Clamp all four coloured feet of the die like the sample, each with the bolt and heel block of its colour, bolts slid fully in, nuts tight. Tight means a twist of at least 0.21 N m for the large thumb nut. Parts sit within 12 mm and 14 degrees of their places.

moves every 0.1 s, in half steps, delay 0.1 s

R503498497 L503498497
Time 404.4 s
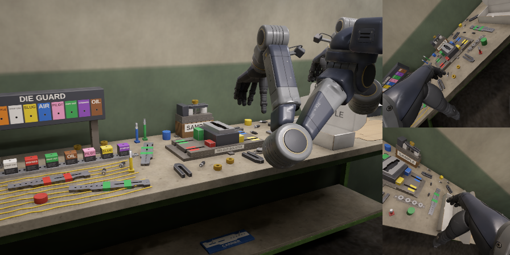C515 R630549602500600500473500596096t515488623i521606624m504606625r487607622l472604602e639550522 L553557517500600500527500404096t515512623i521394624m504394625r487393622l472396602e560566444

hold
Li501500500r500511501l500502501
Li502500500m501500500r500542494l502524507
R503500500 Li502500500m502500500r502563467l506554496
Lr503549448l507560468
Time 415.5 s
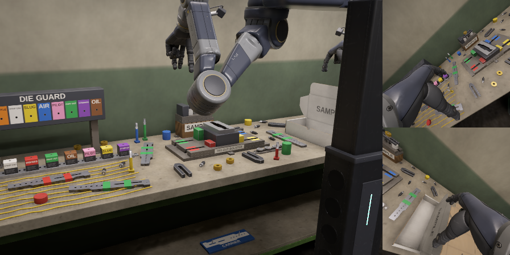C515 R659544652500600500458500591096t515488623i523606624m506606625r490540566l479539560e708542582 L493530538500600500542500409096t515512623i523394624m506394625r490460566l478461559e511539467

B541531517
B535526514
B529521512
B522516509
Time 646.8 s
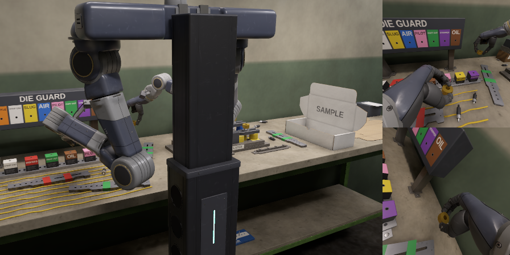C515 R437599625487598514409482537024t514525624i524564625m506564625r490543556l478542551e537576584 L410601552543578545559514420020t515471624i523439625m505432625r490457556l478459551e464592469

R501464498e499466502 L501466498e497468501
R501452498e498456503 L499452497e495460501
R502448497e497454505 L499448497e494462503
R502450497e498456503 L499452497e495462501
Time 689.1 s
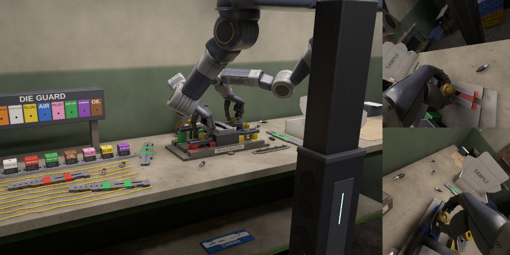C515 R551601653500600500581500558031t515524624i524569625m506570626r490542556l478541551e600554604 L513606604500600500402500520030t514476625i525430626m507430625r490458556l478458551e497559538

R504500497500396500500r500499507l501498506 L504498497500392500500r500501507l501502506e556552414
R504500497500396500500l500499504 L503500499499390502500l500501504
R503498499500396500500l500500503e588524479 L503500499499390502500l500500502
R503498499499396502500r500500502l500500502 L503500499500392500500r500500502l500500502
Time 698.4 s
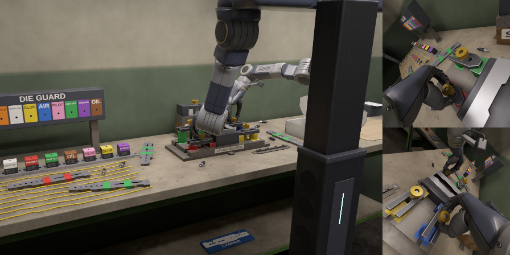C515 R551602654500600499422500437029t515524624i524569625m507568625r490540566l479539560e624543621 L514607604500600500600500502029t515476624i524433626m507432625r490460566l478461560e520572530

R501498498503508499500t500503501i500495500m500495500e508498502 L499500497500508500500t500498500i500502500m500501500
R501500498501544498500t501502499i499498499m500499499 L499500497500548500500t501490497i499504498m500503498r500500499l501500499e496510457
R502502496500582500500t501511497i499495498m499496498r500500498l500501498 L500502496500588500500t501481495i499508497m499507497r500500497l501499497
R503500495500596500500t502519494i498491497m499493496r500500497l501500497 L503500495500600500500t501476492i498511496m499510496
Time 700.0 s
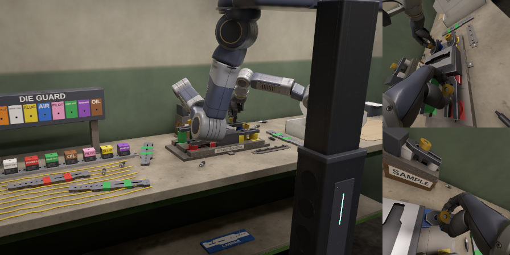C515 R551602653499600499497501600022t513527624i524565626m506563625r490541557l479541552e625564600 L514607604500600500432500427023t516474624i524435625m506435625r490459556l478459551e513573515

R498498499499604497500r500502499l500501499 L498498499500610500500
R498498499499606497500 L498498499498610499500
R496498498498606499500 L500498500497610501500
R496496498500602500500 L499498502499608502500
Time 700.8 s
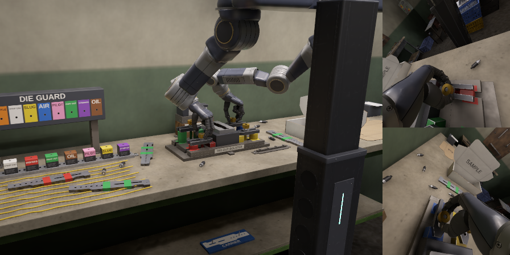C515 R551602654500600500595500531022t513527623i524565626m506563625r490543556l478542551e592548605 L513607604501600500413501550023t516473624i524435625m506434625r490457556l478458551e494552546

Rt505517496i499490497m500493497 Lt499485496i499509498m500507498
Rt502507499i499496499m500497499 L500498500501500503500t499494498i500504499m500503499
Rt500499500i500501500m500501500 Lt500501500i500499500m500499500
R497498496498492499500t500498500i500502500m500502500 L501498498500494500500t500502500i500498500m500499500
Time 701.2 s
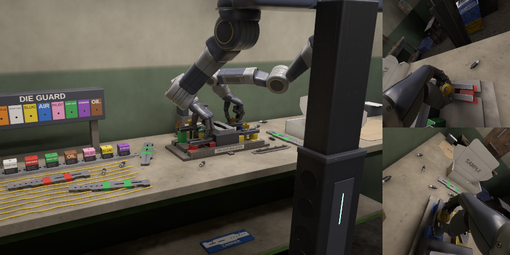C515 R551602654500600500595500530024t514526624i524566626m506564625r490543556l478542551e592548605 L513607604500600500414500550025t515474624i524434626m506434625r490457556l478458551e494552546

R498498499498456499500t500497500i500503500m500503500e535522503 L501498498500456500500t500503500i499497500m500497500
R499498497500418500500t500496500i500503500m500503500 L501500498500414500500t500504500i499497500m500497500e501544430
R502498492500400500500t501494500i500506499m500507499r500498504l500498503 L502500496500394500500t500505500i500494500m500495500r500502504l501502502
R502498492500396500500t501497500m500507499r500499503 L503498495500392500500t500503500i500495499r500501503l500501503
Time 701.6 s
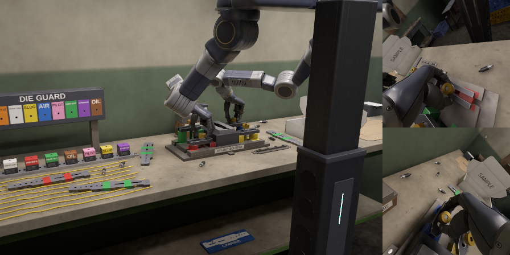C515 R550602654500600500575500566032t513523624i524570626m506569626r490543556l478542551e600554605 L513607605500600500400500510033t515478624i524430626m506430626r490457556l478458551e494557538

R503498495500396500500i500503500m500504500r500498507l501498506e595538487 L503498495500390500500r500502507l501502505
R502498496500396500500r500500504l501500504 L504498497499390502500i500499500l500501503
R503498499500396500500r500500504l501500502 L504500500499392502500i500501500r500500504
R503500499500396500500t501500501r500500502l500500502e581516479 L503500499500392500500r500500502l500500502
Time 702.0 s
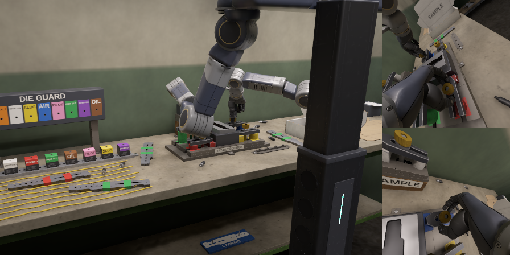C515 R551602653500600500517500599039t514520624i524574625m506574625r490541562l479540556e620563601 L513607604500600500419500442038t515480624i524426625m506427626r490459563l478460556e507570519

R503498499500396500500r500500502 L504498497500392500500i500501500r500500502
R503498499500398500500l500500502 L504498497500392500500m501500500
R502498501499404502500r500499501e551478523 L503500499499400502500r500500501l501500502
R502500501499410502500r500499501 L503502499499406502500
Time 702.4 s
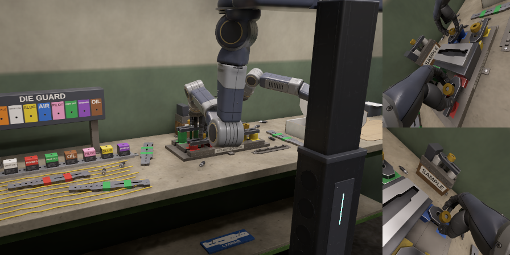C515 R551602653501600500436501577038t515520625i524574626m506574625r490541565l478540559e636565598 L513607604501600500497500400038t515480624i524427625m506427626r490459565l478460558e529576508

R502500501499414502500r500499501l501499501 L503502499499410502500
R502500501500416500500 L503500499499414502500l500501501
R501498503498416499500 L503500499499412502500
R500498500498412499500 L501500498500406500500
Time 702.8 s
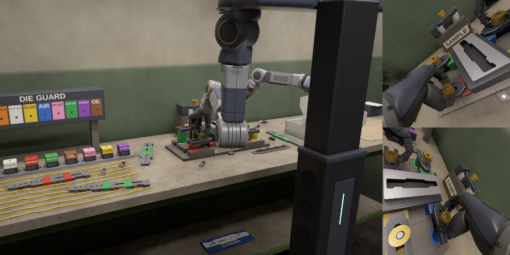C515 R551602653501600501405500530038t515520625i524574626m506574625r490540566l479539560e642557607 L514607604500600500552500415038t515480624i524427625m507427626r490459566l479461559e533577506

R500496500499408502500 L498500499500402500500
R500498500499402502500 L497498501499396502500
R498496499500402500500 L500498500499396502500
R496494498501434503500 L503496499500432500500
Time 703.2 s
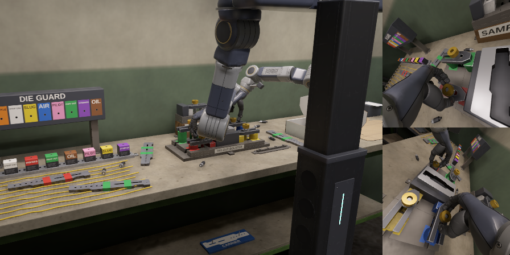C515 R551603654501600500411501454038t515520625i524574626m506574625r490540566l479539560e633547618 L513607604500600500598500481038t515480624i524427625m507427626r490459566l478461560e521574521

L502496496500474500500
R503498495500496500500 L501498494
hold
L501500498
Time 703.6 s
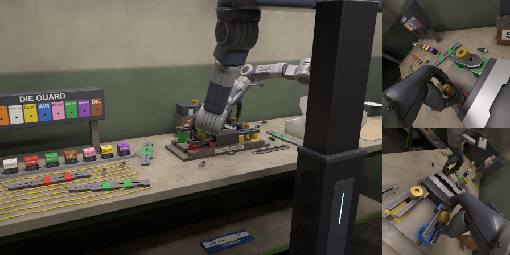C515 R551602653500600500422500437038t515520625i524574626m506574625r490540566l479539560e625542621 L514607604499600501600501502038t515480624i524427625m507427626r490459566l478461560e520572530

Rt500505500i500496500m500497500 Lt500497500i500503500m500504500
R500498500t500506500i500494500m500495500 Lt500495500i500504500m500506500
Rt500506500i500494500m500495500 L501500498i500504500
R502496496500498500500t500506500i500494500m500495500 L502500496500498500500t500496500i500504500m500506500
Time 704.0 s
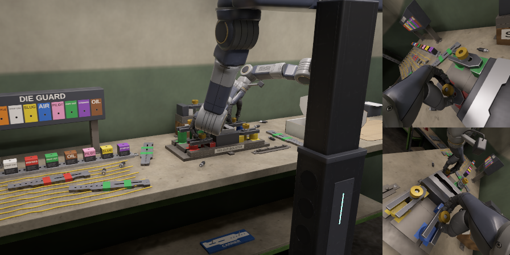C515 R551602654500600500422500438032t515524625i524570626m506571625r490540566l479539560e625542621 L514607604499600500600501501032t515477624i524429625m507430626r490459566l478461560e519572530

Rt500506500i500499500m500495500 Lt500496500i500504500m500506500
Rt500502499i500498499m501500500 Lt500501500i500504500m500501499
R501498498500506500500t501509497i499494498m500497498r500500499l500500499 L501500498500506500500i500504500
R501500498501540498500t502517495i499490498m500493497r500500497l500500497e543516487 L501500498498542499500i500502500
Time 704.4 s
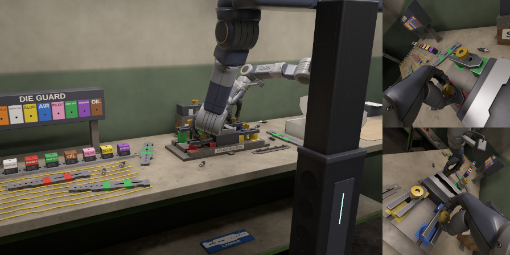C515 R551602654500600500422500437026t515527625i524568626m506568626r490540566l479539560e624542622 L514607604499600500600501502027t515476625i524434625m507433626r490459566l478461560e520572531

R502500496503580499500t502520494i498489498m499491497 L500500496499584497500t500491498i499503499m499506499l501500499
R503498495502596501500t503520494i498489497r500500497l501500497 L501498494501600498500t501483496i499505498m499509498r500500497l501500497
R503498495500594500500t503521493i498488496m500491496r500500497l501501497 L503498495503598499500t501477494i499509497m499512496
R499498497500590500500r500500497 L502498496502594501500t500479494i499510497r500500497l501500497
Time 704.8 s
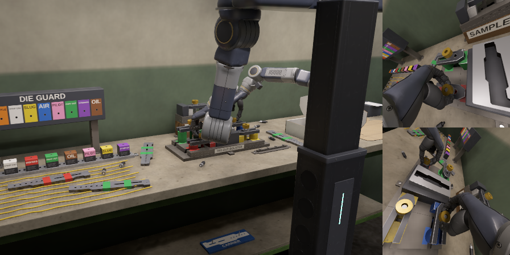C515 R551602654501600500401501488023t514528624i524566626m505567625r490540562l479539556e637550615 L514607604501600499584499446023t517473624i523435625m506434626r490459564l479461558e523575516

R499498497500586500500t504521493m500491497r500500497l500500498 L499498497502592501500t499481494m500512495r500500497l501499497
R499496497500584500500r500500497l500500498 L498498499502590501500
R499496497500584500500e491532466 L496498498503590499500r500500497l500500498
R499496497502586501500 L497496496503590499500r500499497l500500498
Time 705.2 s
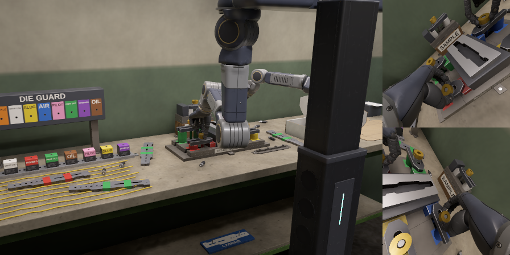C515 R551602653500600499413501550023t514529624i525566625m506567625r491540559l479540553e643558606 L514607604500600499531499405022t516473624i524436625m506435625r490460561l479460555e534576505

R497498496500592500500r499501499l500501499 L497496496502596501500
R498498499501600498500e441516487 L498498499500604500500
R498498499501604498500 L498498499501610498500r500499498l500499498
R500498500501606498500t505521494r500501499l500501499 L498496499501610498500
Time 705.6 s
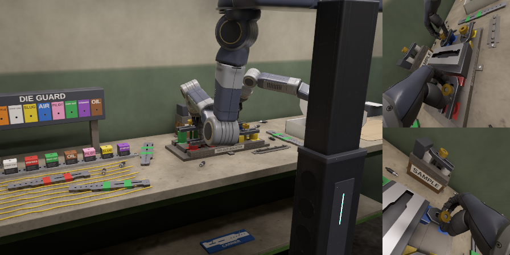C515 R551602653500600499457500590023t514529624i525566625m506566625r490541558l479540552e635564599 L514607604500600499469499405022t516473624i524436625m506435625r490459558l479460553e526576510

R500498500501606498500e409478527 L498496499500610500500
R500496500499606497500 L498496499500610500500t499480494r500499499l500499499
R500496500498606499500t505521493r500502499 L497496501500610500500
R500496500500606500500 L499496502500610500500
